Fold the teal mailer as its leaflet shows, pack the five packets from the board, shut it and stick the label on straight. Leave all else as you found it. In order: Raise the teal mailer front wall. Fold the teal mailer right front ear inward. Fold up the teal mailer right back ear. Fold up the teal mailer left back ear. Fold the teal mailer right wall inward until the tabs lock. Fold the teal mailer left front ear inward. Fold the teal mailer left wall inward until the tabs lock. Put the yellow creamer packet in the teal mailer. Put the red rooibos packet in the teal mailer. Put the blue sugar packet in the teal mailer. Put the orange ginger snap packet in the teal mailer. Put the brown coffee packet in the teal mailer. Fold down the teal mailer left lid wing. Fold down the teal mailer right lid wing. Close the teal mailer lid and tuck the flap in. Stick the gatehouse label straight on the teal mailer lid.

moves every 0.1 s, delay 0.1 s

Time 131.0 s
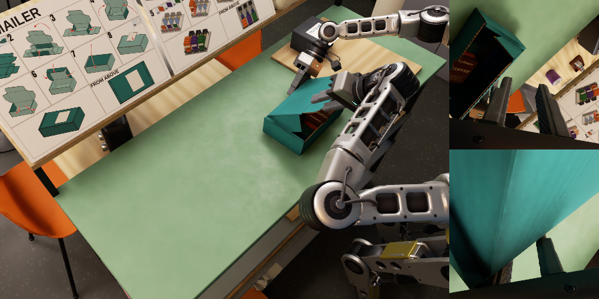C554 R554723462452571448453429448026e650670480 L560674409451575544420441512030e547652326

R500501500 L535502533493513510500e506481553
L536502533493513510500e511474549
L536502533493513510500e517470547
L532502530493513509500e519473540
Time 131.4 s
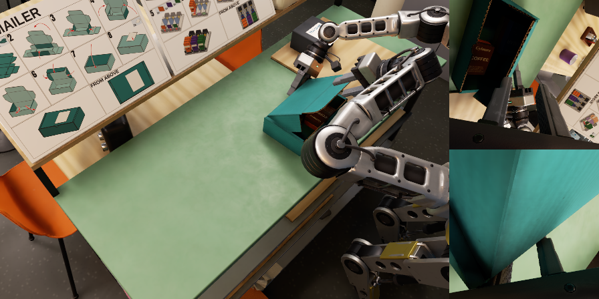C554 R554724462453571448452430447026e650670480 L576675424448572545435432534030e549644350

L527501525494511507500e518483534
L518501517496507505500e512492523
L508501507499503502500
hold
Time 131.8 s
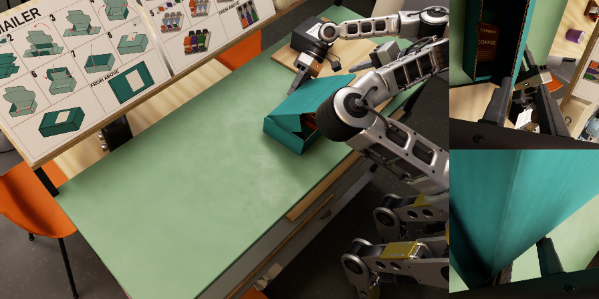C554 R554724462453571448452429448026e650671480 L586676433447571547448429548030e556635365

hold
hold
L499507502502502501514
L497515504503503503500
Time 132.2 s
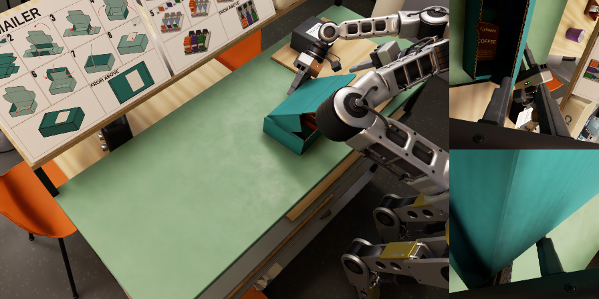C554 R554724462453571448452429448026e650671480 L586676433447570548448429547030e557635365

L493517507502502503500
L491516509
L490514510501500500500
L490512509
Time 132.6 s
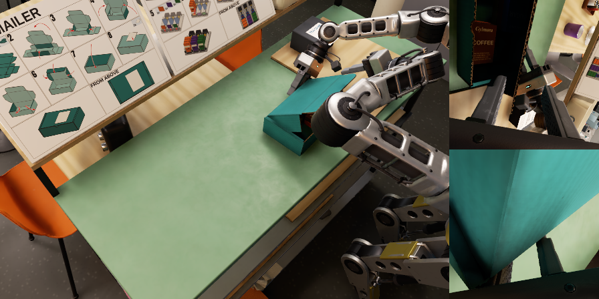C554 R554724462453571448452429448026e650671480 L583684437446567551451426547044e555640365

L494507505
L498502501
hold
hold
L500500500500500500495
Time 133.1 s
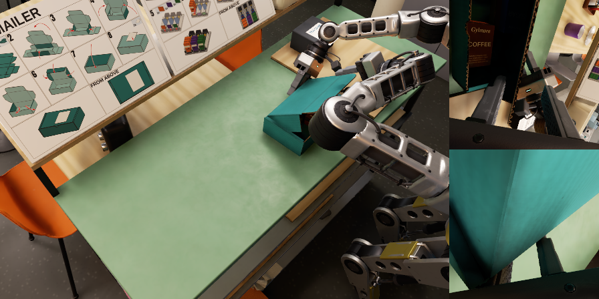C554 R554724462453571448452429448026e650671480 L581686439446567551451426546044e554642365

hold
L500500500500500500495
hold
L500500500500500500495
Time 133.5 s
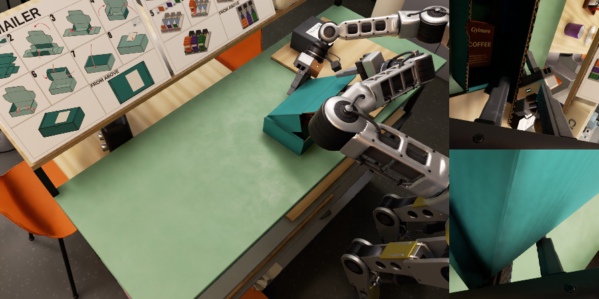C554 R554724462453571448452429448026e650671480 L580686439446567551451426546034e554642365

hold
L500500500500500500495
hold
L500500500500500500495
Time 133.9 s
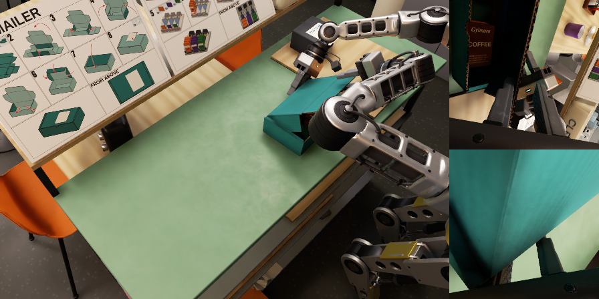C554 R554724462453571448452429448026e650671480 L580686439446567551451426546024e554642365

hold
L500500500500500500495
hold
L500500500500500500496
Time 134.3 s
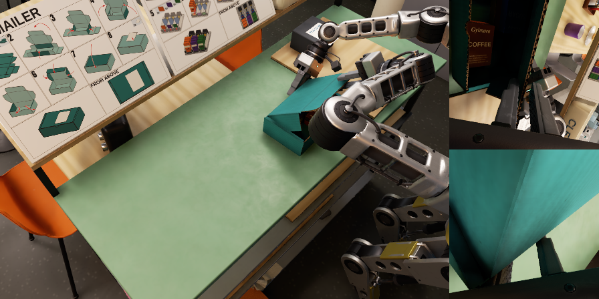C554 R554724462453571448452429448026e650671480 L580686439446567551451426546014e554642365

hold
L500500500500500500497
hold
L500500500500500500497
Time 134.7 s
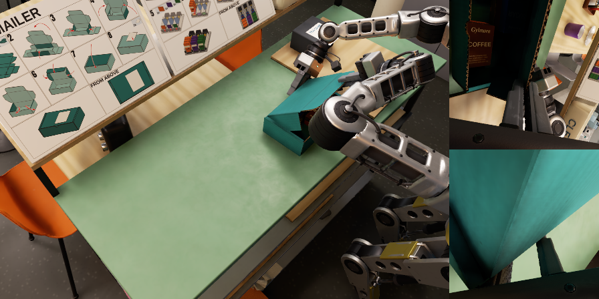C554 R554724462453571448452429448026e650671480 L580686439446567551451426546004e554642365

hold
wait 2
L500500500500500501500
L500500501504500505505
L500500501508500509500
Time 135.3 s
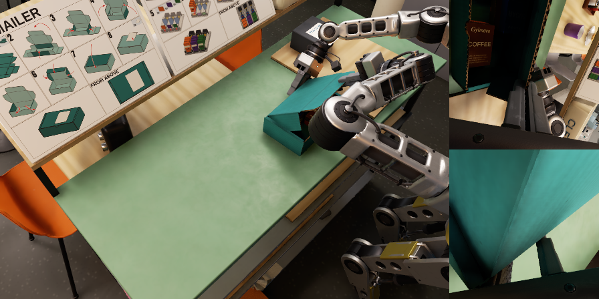C554 R554724462453571448452429448026e650671480 L580686439446566552452425545002e554642365

L499500502510500512500
L498500502511500513500
L497501503512500513500
L496503504512500513500
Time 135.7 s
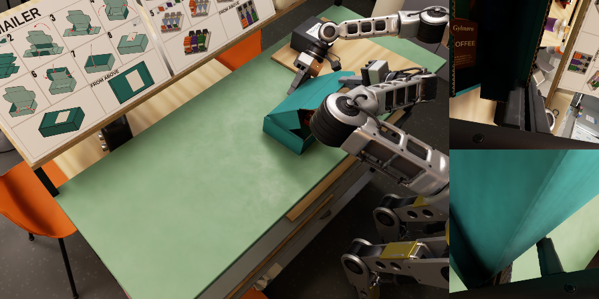C554 R554724462453571448453429447026e650671480 L580686439436547561466412532002e556643368

L496508504512500513500
L495514504511500512500e507510516
L494521506509500510500
L492528508506500507500
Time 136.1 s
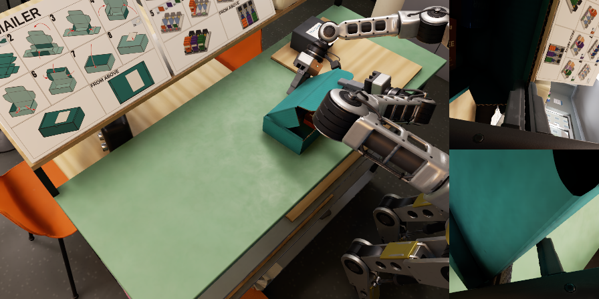C554 R554724463452571448452429448026e650670480 L580688440429521568484402514002e558646374

L488530510503500504505
L486527512500500501505
L489520510497500498505
L494513506496500496505
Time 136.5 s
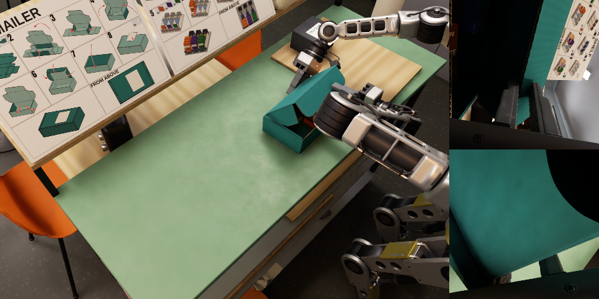C554 R554724463452571448452429448026e650670480 L577696442428508569494400505016e561653380

L496508504496500496505
L496506503497500497505
hold
hold
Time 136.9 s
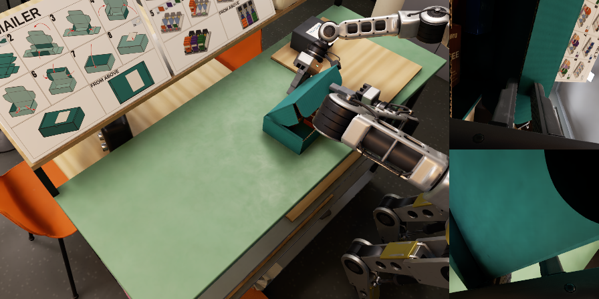C554 R554724463452571448452429448026e650670480 L576698443428510569493400507018e560654379

hold
hold
hold
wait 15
L506503494498500498540
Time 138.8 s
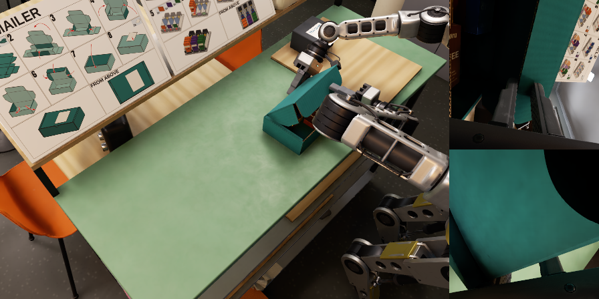C554 R554724463452571448452429448026e650670480 L576698443428510569493401507018e560654379

L514501486498500498540e503500504
L519496482497500497530e504497505
L520493482495500495500e511476510
L514490487492499492500e510463505
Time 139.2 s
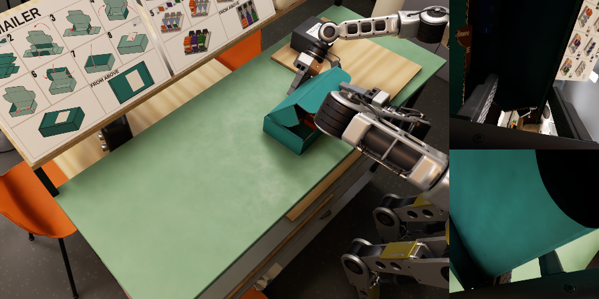C554 R554724462453571448452429448026e650671480 L583697437429515569489401510062e562654381

L508488492489499489500e500470491
L505488496488499487500e491480482
L502488498488500487500
L500488500488500487500
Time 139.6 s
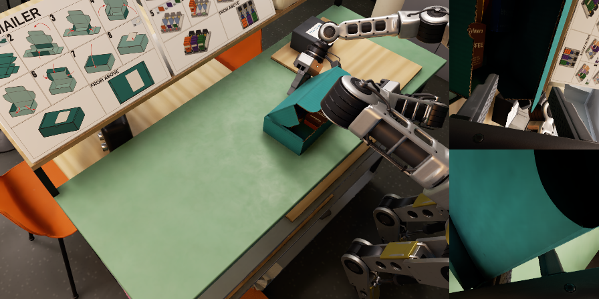C554 R554724462453571448452429448026e650670480 L586692434433537564473407526062e562641379

L498489501488500488500
L496491502488500488500
L494492503488500487500
L491493504488500487500
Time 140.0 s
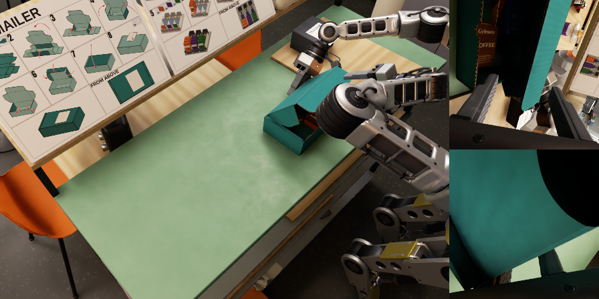C554 R554724462453571448452429448026e650670480 L585687434442561554456421542062e558637369

L490494506488500488500
L488494507488500488500
L487495507489500487500
L486496507489500487500
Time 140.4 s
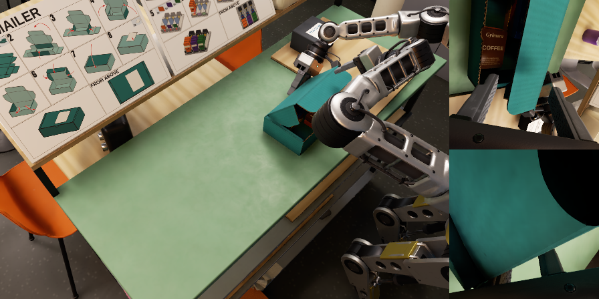C554 R554724462453571448452429448026e650670480 L580684437456580541442440555062e555637363

L486495507488500488500
L487495507488500488500e502499504
L488495507489500488500
L489496506491500490500
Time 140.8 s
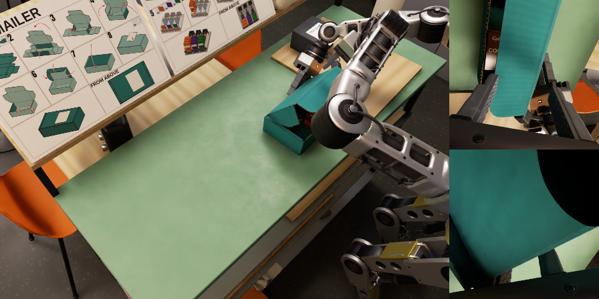C554 R554724462453571448452429448026e650670480 L575682440473593525433463564062e555638363

L491498505493500492500
L495499503496500495500
hold
hold
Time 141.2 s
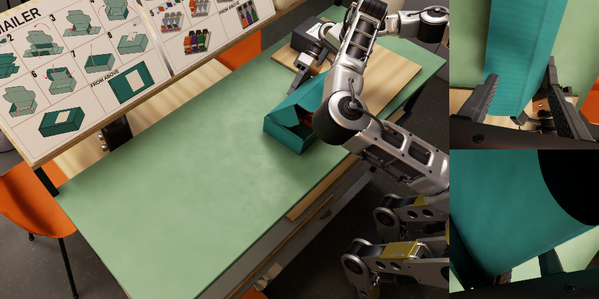C554 R554724462453571448452429448026e650670480 L571681442483597517430476567062e556639366

L500500500500500501500
L499501500
L498509501
L497518502
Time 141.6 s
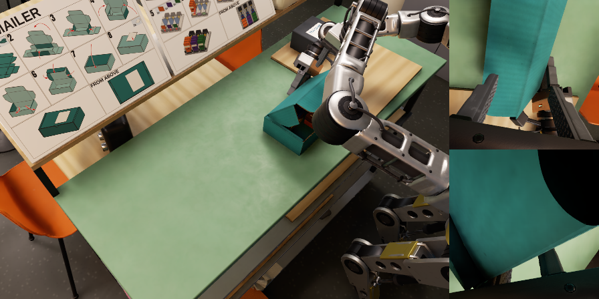C554 R554724462453571448452429448026e650670480 L571682442483597517430476567062e556639366

L499522499
L503522496500501500500
L506523494
L506524493
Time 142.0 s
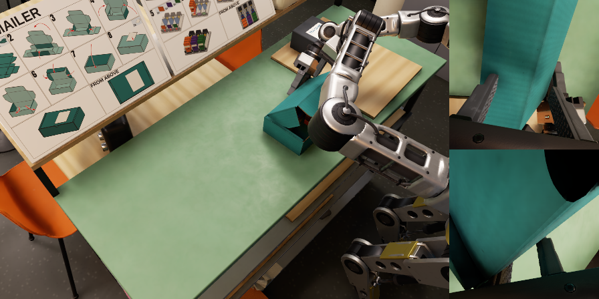C554 R554724462453571448452429448026e650670480 L572691441483597517430476568062e554643366

L505524494e497507497
L503524496
L499521500
L495517504
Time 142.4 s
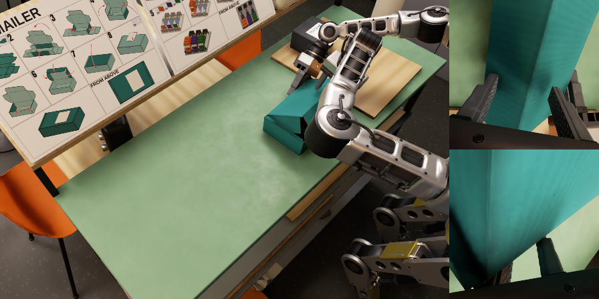C554 R554724462453571448452429448026e650670480 L574702439483597517430476568062e553647364

L493513506
L494512506
L497512503
L501513499
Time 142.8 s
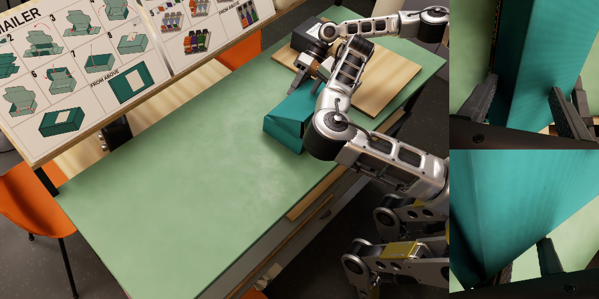C554 R554724462452571448452429448026e650670480 L572707440483597516430477568063e553651365

L505509495
L507505493499500500500
L507507494495500495500
L504509497490500490500
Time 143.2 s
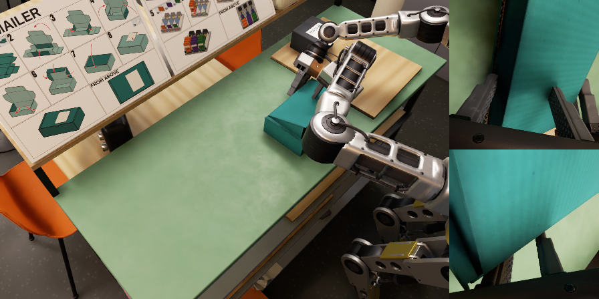C554 R554724462453571448452429448026e650670480 L574710438483597516430477568063e552652365

L502510498488500487500
L501509499488500487500
L501508499488500487500
L501507499489500488500
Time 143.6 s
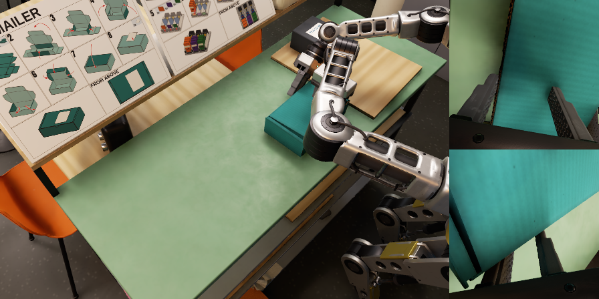C554 R554724462453571448452429448026e650670480 L575714438501600499428501569062e554656368

L501504499493500493500
hold
hold
R503491509 L498492498501500501500e498492495
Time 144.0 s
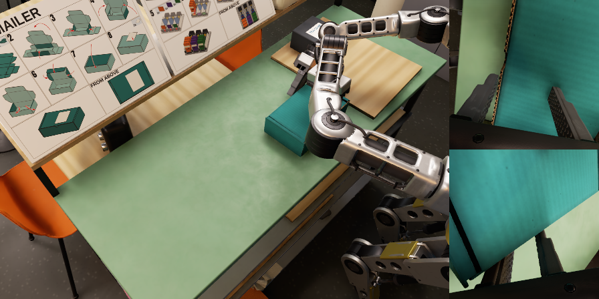C554 R554724462453571448452429448026e650670480 L575714438509599491428513569062e555658372

R507482518500502500500 L493482496505500503500e494485487
R511475524500505501500 L481477495510500500500
R515473524500507502500 L469480494513500496500
R521469525499510503500 L462484493514500494500
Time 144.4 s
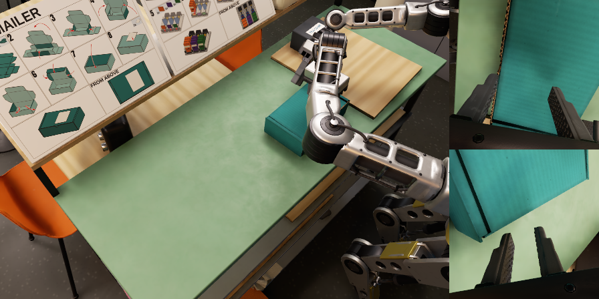C554 R558715470449570450451429450026e654667483 L569707436508600502428505570062e552654366

R526468525498514505500e547481521 L462486493514500493500
R529473526498516506500e551484518 L468488494512500494500
R530480526498516506500e551488512 L475491496510499496500
R530487527498516506500 L486496498
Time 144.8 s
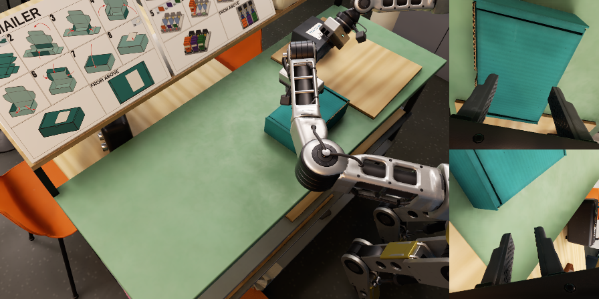C554 R570703481434565462447424463026e674660492 L553701433517596522428497570062e547656351

R530492527498517506500 L495499499501500499500
R530495527498517506500
R530497526498516506500
R529498526498516506500
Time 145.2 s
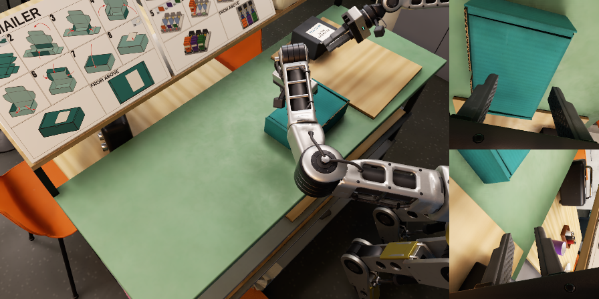C554 R583699493421557479447418479026e695658494 L551701433519595524428496569062e547657348

R529498527498517506500
R530498527498517506500e535496492
R530499527498516506500e533496491
R529499527498516506500
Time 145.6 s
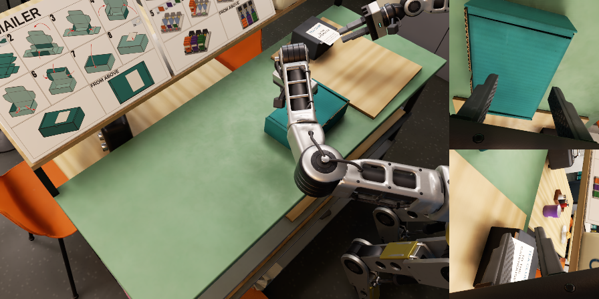C554 R597698505413549499452413495026e712657491 L551701433519595524428496569062e547657348

R529499526498516505500
R525498522499514505500
R519499517499511504500
R510500510499507502500
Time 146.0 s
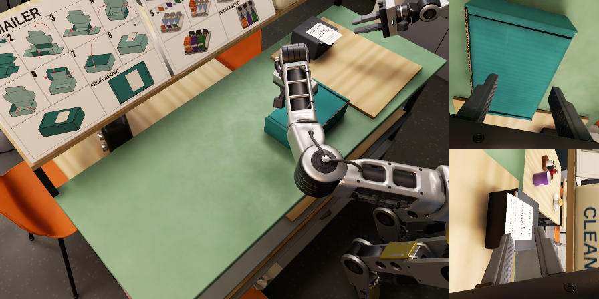C554 R608698516411541518459409507026e724657487 L551701433519595524428496569062e547657348

hold
L500500500
hold
R500501500
R499503501501500502500
